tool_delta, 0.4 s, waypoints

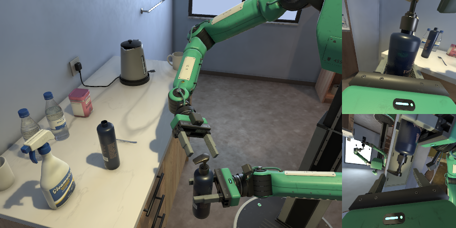R 85 496 508, 29 21 -93, 84 41 36, 80. L 70 629 481, -99 -1 -14, -14 1 99, 55. Camera 850, 0 58 81, 100 0 0

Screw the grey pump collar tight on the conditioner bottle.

R492497501484520417500 L501500500500500500494
